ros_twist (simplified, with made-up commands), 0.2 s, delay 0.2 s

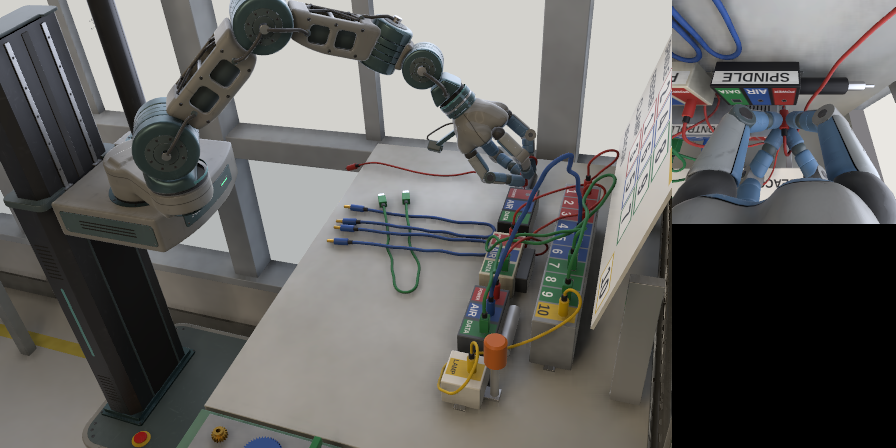R 777 154 950, 67 1 -74, 52 71 48, 8, tips 0 -16 156, 17 0 156, 0 11 154, -10 0 153. Base. Camera 938 -900 1634, -37 72 -59, 92 38 -12

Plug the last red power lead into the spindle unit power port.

twist: {linear: {x: 0.014, y: -0.001, z: -0.022}, angular: {x: 0.02, y: 0.10, z: 0.00}}
gripper: {position: 0.000}
thumb: {thumb_x: 0.000, thumb_y: 0.000, thumb_z: 0.000}
index: {index_x: 0.000, index_y: 0.000, index_z: 0.000}
middle: {middle_x: 0.000, middle_y: 0.000, middle_z: 0.000}
ring: {ring_x: 0.000, ring_y: 0.000, ring_z: 0.000}
cmd_vel: {linear: {x: 0.000, y: 0.000}, angular: {z: 0.00}}
